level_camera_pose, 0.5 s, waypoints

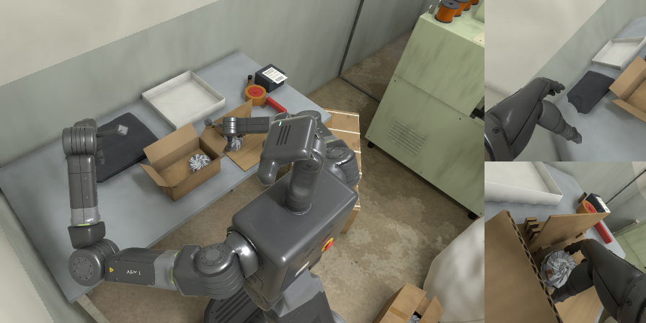R 15 1213 1094, 0 100 0, 26 0 97, 96, tips 15 -12 123, 24 104 125, 6 106 125, -10 40 66, -21 39 59. L -400 841 725, -6 98 19, 37 20 -91, 96, tips 15 12 123, 21 -106 124, 4 -106 125, -13 -107 122, -28 -104 102. Base. Camera 2049, 4 78 62, 100 -5 0
R504803523500600500526500597096t500500500i500500500m500500500r500500500l500500500 L400710431494598519537520409096t500500500i500500500m500500500r500500500l500500500 B500500500

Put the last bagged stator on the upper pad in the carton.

R504803523500600500526500597091t499505501i500500501m500490500
